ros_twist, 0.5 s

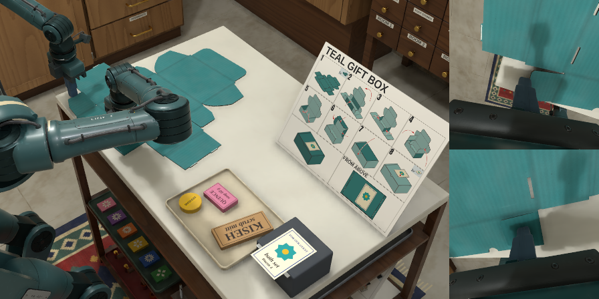R 406 -78 19, 0 8 -100, 0 -100 -8, 0. L 408 174 28, 0 2 -100, 1 -100 -2, 0. Base. Camera -211 -1088 1108, 49 52 -70, 72 -70 -1

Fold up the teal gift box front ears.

right_twist: {linear: {x: 0.000, y: 0.000, z: 0.000}, angular: {x: 0.00, y: 0.00, z: 0.00}}
right_gripper: {position: 0.000}
left_twist: {linear: {x: -0.001, y: -0.053, z: 0.067}, angular: {x: 0.00, y: 0.00, z: 0.00}}
left_gripper: {position: 0.000}
cmd_vel: {linear: {x: 0.000, y: 0.000}, angular: {z: 0.000}}
